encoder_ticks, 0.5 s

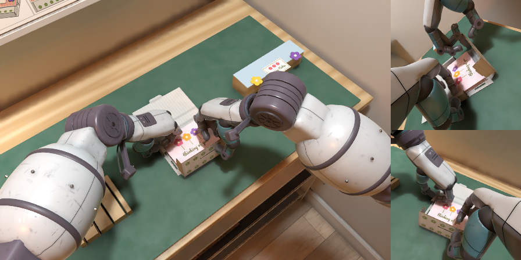R joints 25 16 -21 115 14 -86 35, 611 -84 864, -8 21 -97, 99 -5 -9, 13, tips 24 34 133, 26 82 135, 9 54 93. L joints 75 33 -83 81 94 -44 -55, 716 8 822, 15 -5 -99, -3 100 -5, 0, tips 27 -43 132, 30 -68 134, 9 -55 79. Torso joints 537. Base. Camera 301 190 1579, 44 -31 -84, -61 -79 -2
2337,2230,1810,3358,2204,1068,2442,13,24,34,133,26,82,135,9,54,93,2900,2419,1099,2971,3118,1553,1418,0,27,-43,132,30,-68,134,9,-55,79,537,0,0,2048

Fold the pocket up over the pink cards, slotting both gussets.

2352,2227,1809,3330,2201,1089,2434,13,24,34,133,26,81,135,9,54,93,2898,2417,1097,2967,3116,1554,1416,0,30,-55,128,30,-57,129,9,-56,78,537,0,0,2048
